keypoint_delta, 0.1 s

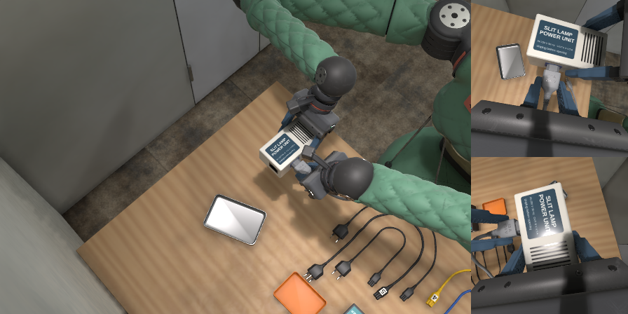R 101 1275 579, -38 86 -34, -67 0 74, 75. L 123 1268 497, -38 83 40, 73 0 68, 29. Camera 1506, -3 92 39, 100 3 0

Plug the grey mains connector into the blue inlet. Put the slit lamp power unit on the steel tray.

R502498500494499506507500490 L499500502478499482520499521
